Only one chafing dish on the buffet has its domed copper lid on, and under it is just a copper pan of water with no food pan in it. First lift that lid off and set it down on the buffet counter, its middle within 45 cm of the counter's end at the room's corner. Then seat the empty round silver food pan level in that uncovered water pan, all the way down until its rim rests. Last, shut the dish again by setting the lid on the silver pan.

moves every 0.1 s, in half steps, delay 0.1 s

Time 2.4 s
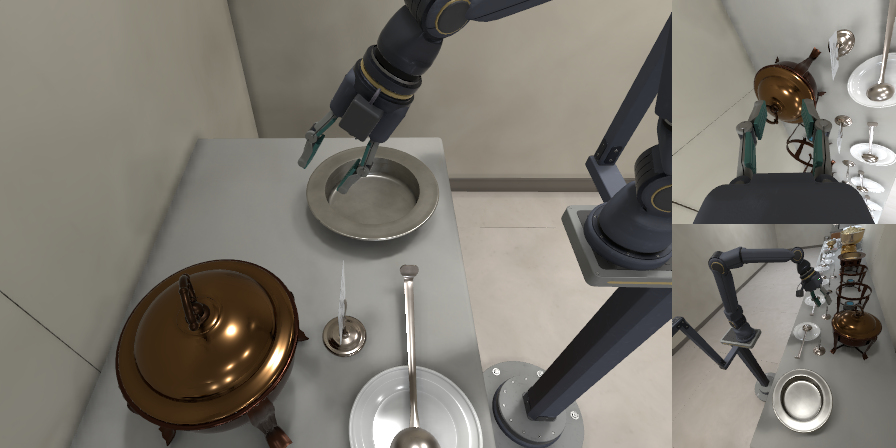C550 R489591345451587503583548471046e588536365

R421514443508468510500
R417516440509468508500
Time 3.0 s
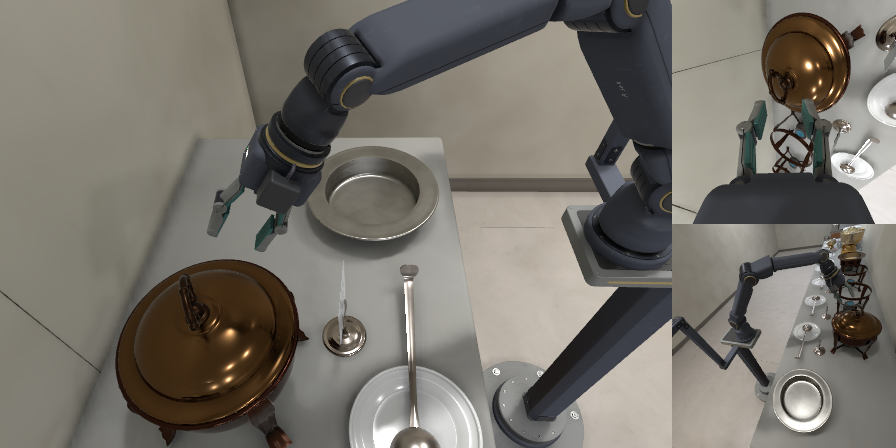C550 R463597326444582493582557508046e563551363

R452528475509470508500
R466524486507474507500
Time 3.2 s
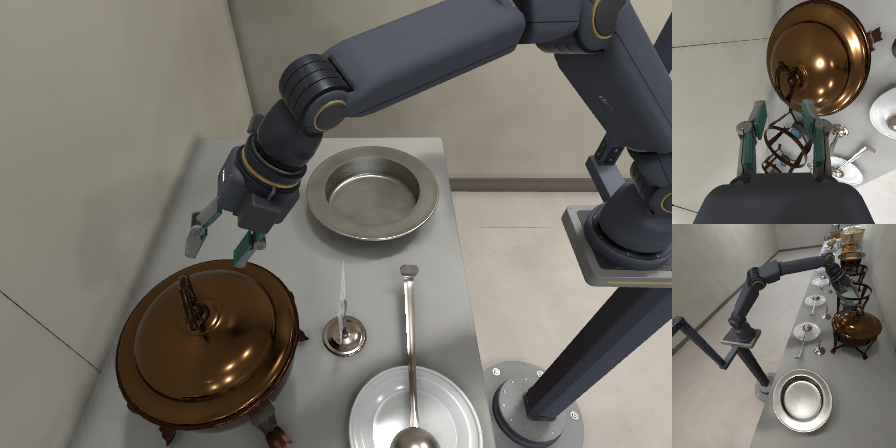C550 R458600323443581489579558519046e558555362

R479518492505482505500
R488510498503490505500
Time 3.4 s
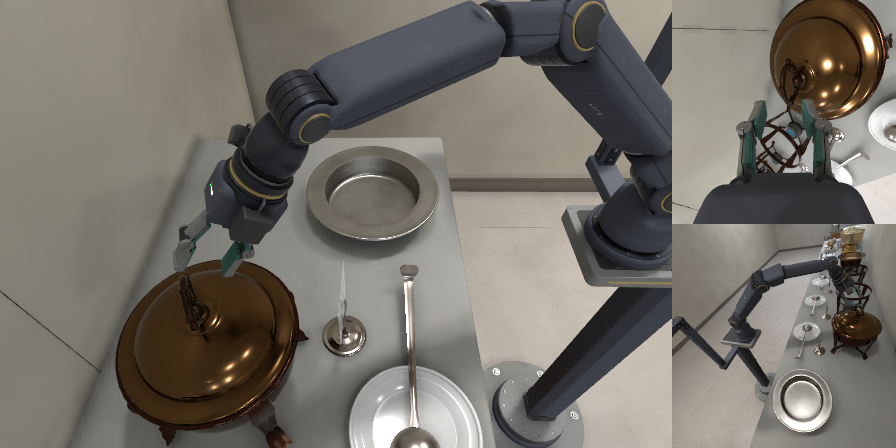C550 R456602322442580487576559527046e556557362

R494504499502494502500
hold
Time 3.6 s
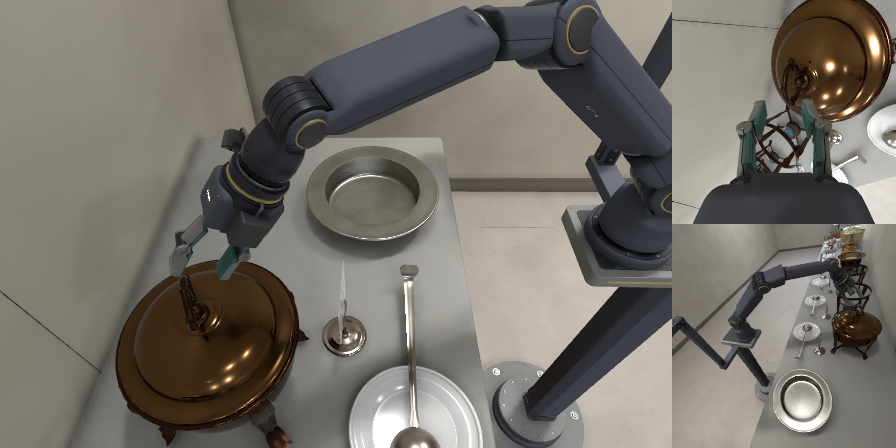C550 R455603322441580486575560529046e555557362

hold
R500502500
R496508499
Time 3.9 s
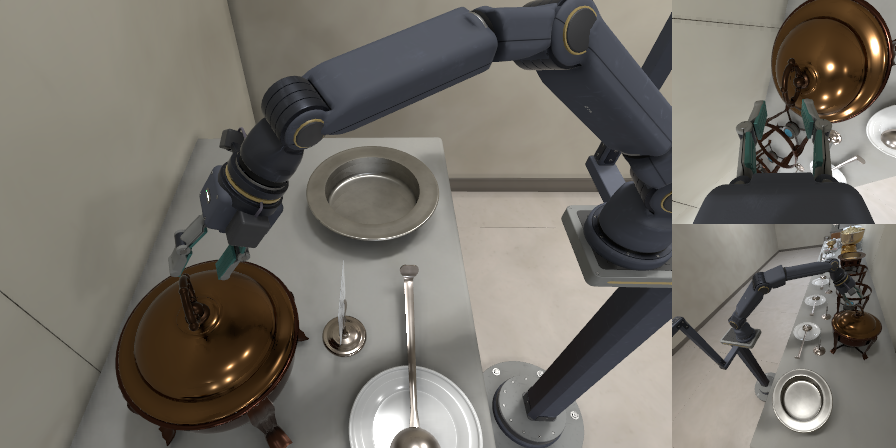C550 R455603322442580486575560529046e555558362

R490516498
R478528496
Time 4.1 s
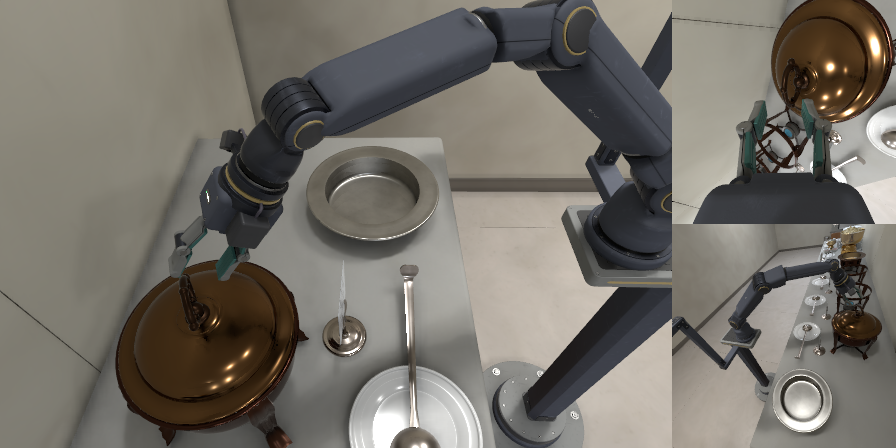C550 R454604321442580486575560529046e554559362

R471538493
R471542493
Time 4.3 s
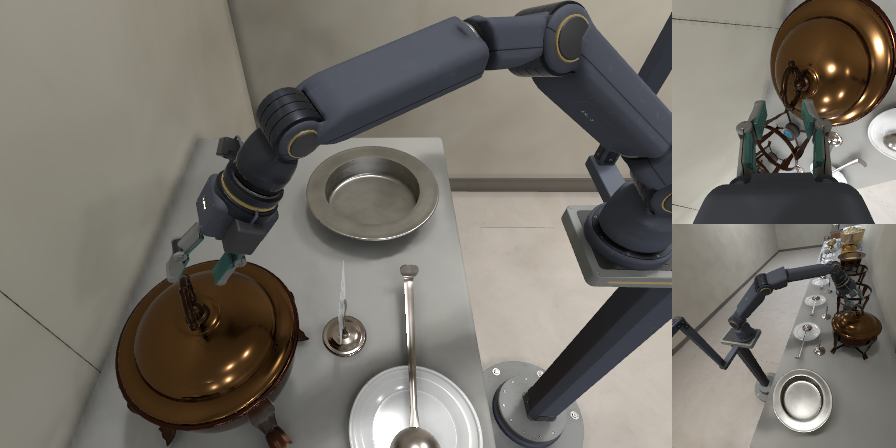C550 R451608321442580486575560529046e551562361

R475536493
R477532494
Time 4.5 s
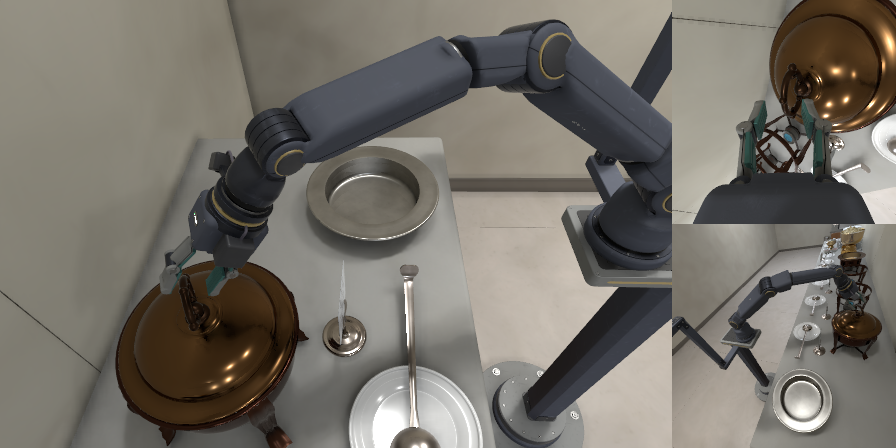C550 R448612320442580486575560529046e549566359

R481528494500500500484
R486520497
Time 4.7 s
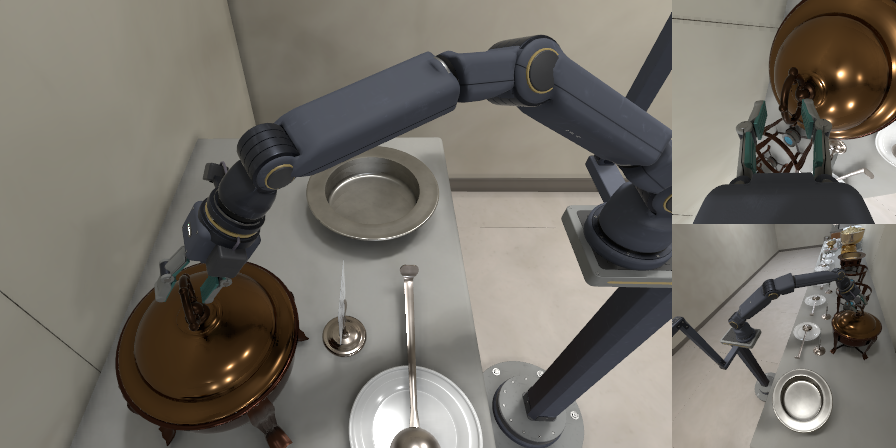C550 R446616319442580486575560529046e547569358

R492510499
R496504499
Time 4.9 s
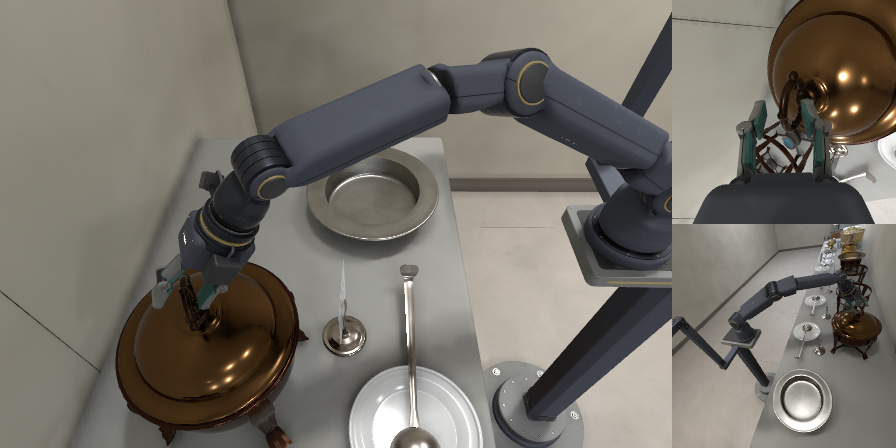C550 R445617319442580486575559529046e546570358

R498502500
hold
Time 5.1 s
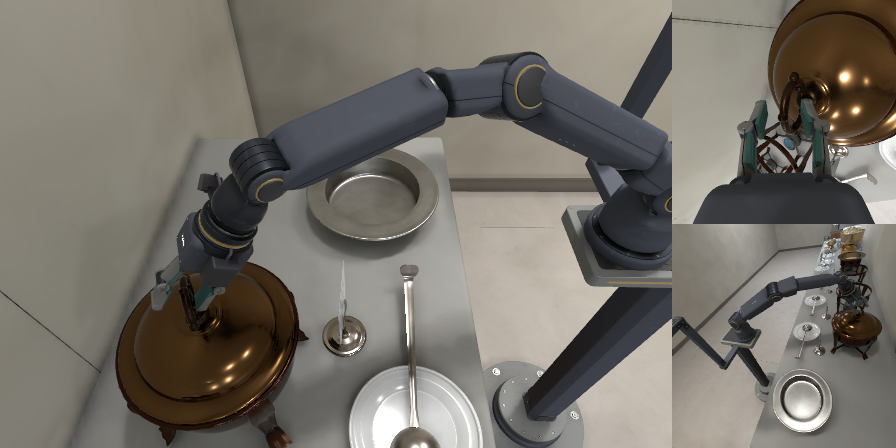C550 R444618319442580486575560529041e546571357

R500500500500500500467
hold
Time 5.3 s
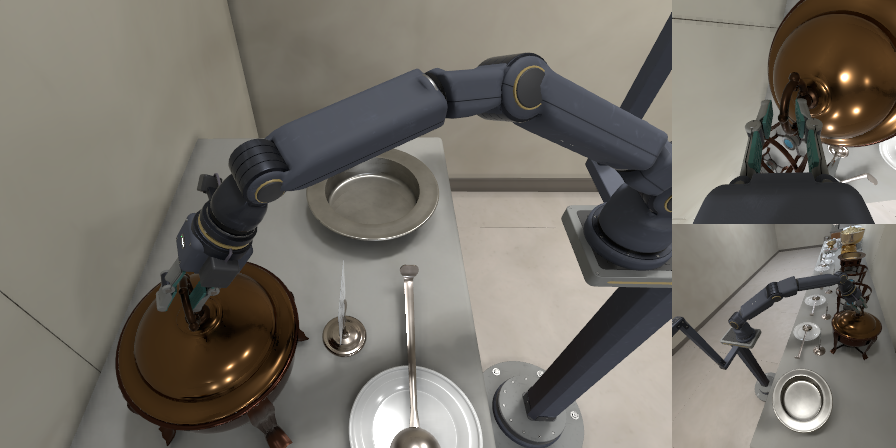C550 R444618319442580486575560529029e546571357

hold
hold
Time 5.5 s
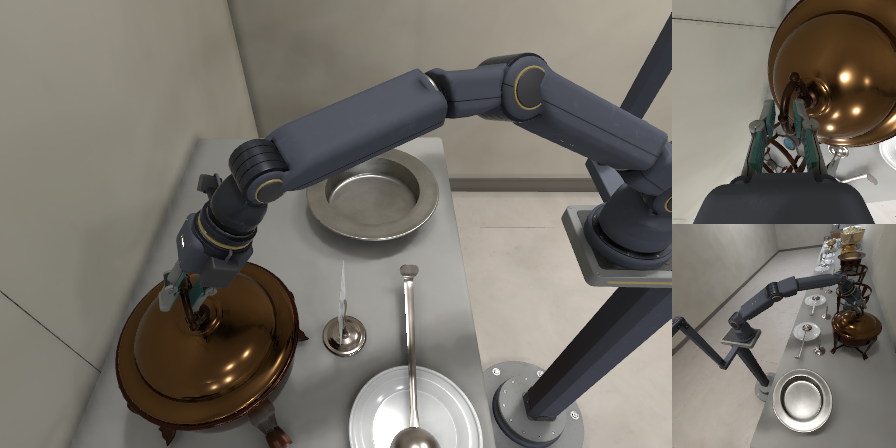C550 R444618319442580486575560529015e546571357

hold
hold
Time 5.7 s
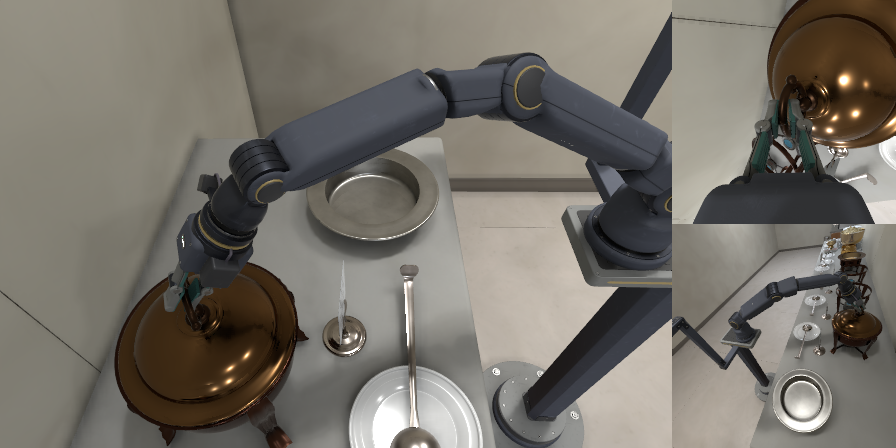C550 R444618319442580486575559529012e546571357

hold
hold
